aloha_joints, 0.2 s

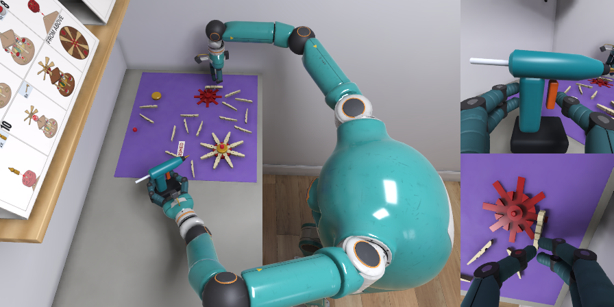R joints 103 85 -75 67 -81 89 -109, 572 -496 55, 2 -2 -100, 43 -90 2, 0, tips 0 -9 143, 12 9 145, -12 6 145. L joints 132 60 -130 110 -54 -43 -109, 630 28 117, 67 -74 -8, -74 -67 -2, 46, tips 0 33 146, 12 -31 147, -12 -31 147. Torso joints 388. Base. Camera 311 537 1067, 11 -56 -82, -98 -19 -1
[2.300, 1.049, -2.270, 1.922, -0.946, -0.752, -1.898, 0.37, 0.000, 0.033, 0.146, 0.012, -0.031, 0.147, -0.012, -0.031, 0.147, 1.800, 1.482, -1.312, 1.177, -1.420, 1.556, -1.903, 0.00, 0.000, -0.009, 0.143, 0.012, 0.009, 0.145, -0.012, 0.006, 0.145, 0.388, 0.000, 0.000, 0.000]

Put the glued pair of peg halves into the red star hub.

[2.309, 1.055, -2.270, 1.928, -0.942, -0.748, -1.901, 0.25, 0.000, 0.027, 0.145, 0.012, -0.026, 0.146, -0.012, -0.027, 0.146, 1.786, 1.526, -1.320, 1.214, -1.410, 1.535, -2.280, 0.00, 0.000, -0.008, 0.142, 0.012, 0.007, 0.144, -0.012, 0.005, 0.144, 0.385, 0.000, 0.000, 0.000]
